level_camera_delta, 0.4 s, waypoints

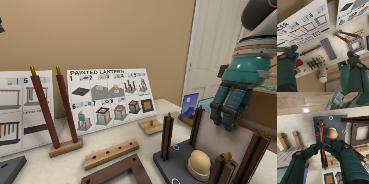R 214 134 194, -11 99 -4, -92 -12 -37, 2, tips 0 -9 145, 12 9 147, -12 10 146. L -394 -85 246, 0 100 -1, 100 0 -7, 126, tips 0 75 145, 12 -74 147, -12 -74 147. Base. Camera 291, 0 29 96, 100 0 0

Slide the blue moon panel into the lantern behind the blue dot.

R500500500500501499514t500493500i500506500m500507500 L500500500501501499500 B500500500
